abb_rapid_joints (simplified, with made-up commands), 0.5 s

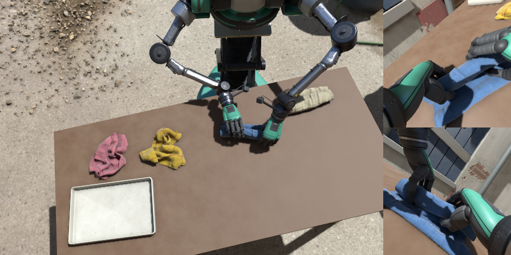R joints 68 41 -97 105 -35 -55 112, 580 -41 840, 68 23 -70, 69 12 71, 33, tips 15 22 125, 21 71 126, 4 68 126, -13 67 123, -29 68 111. L joints 102 33 -118 88 68 -30 62, 595 55 821, -7 -23 -97, -97 25 1, 24, tips 16 -22 124, 21 -61 125, 4 -60 125, -12 -59 122, -28 -62 110. Torso joints 229. Base. Camera 1152 -166 2154, -42 -7 -91, 0 100 -7
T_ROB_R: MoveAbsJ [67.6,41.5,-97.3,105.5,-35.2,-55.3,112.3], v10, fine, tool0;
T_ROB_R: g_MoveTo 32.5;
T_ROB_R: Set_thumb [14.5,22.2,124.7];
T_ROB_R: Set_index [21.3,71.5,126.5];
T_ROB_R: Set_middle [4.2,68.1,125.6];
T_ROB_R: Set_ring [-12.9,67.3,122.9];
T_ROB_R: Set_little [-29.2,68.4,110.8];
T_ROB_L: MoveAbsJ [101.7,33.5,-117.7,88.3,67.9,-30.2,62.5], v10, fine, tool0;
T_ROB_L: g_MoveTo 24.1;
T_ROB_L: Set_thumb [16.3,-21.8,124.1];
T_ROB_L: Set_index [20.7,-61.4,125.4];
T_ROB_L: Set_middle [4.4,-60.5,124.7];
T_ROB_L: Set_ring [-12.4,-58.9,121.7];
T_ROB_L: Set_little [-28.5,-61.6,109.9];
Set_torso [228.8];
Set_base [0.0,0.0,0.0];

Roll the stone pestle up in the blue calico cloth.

T_ROB_R: MoveAbsJ [75.3,42.5,-97.3,107.4,-9.2,-50.4,103.0], v80, fine, tool0;
T_ROB_R: g_MoveTo 52.4;
T_ROB_R: Set_thumb [15.0,12.7,124.6];
T_ROB_R: Set_index [21.4,80.5,125.6];
T_ROB_R: Set_middle [4.2,80.4,125.3];
T_ROB_R: Set_ring [-12.8,80.7,121.6];
T_ROB_R: Set_little [-28.1,82.0,109.7];
T_ROB_L: MoveAbsJ [102.0,33.6,-117.5,88.6,67.9,-30.6,62.9], v10, fine, tool0;
T_ROB_L: g_MoveTo 7.6;
T_ROB_L: Set_thumb [17.9,-51.7,115.2];
T_ROB_L: Set_index [20.2,-46.9,120.5];
T_ROB_L: Set_middle [4.6,-55.3,122.9];
T_ROB_L: Set_ring [-12.6,-56.1,121.1];
T_ROB_L: Set_little [-27.6,-56.9,109.3];
Set_torso [227.7];
Set_base [0.1,0.0,0.0];
